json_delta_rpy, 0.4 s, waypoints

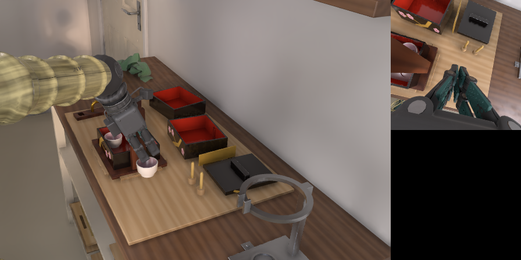R 634 -142 991, 41 9 -91, 22 -98 0, 4. Base. Camera 523 -967 1517, 23 84 -49, 97 -25 4

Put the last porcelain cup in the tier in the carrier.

{"arm": {"position": {"x": -72.4, "y": 72.1, "z": 13.0}, "rotation": {"roll": -0.3, "pitch": 1.0, "yaw": 0.0}, "grip": 0.00}}
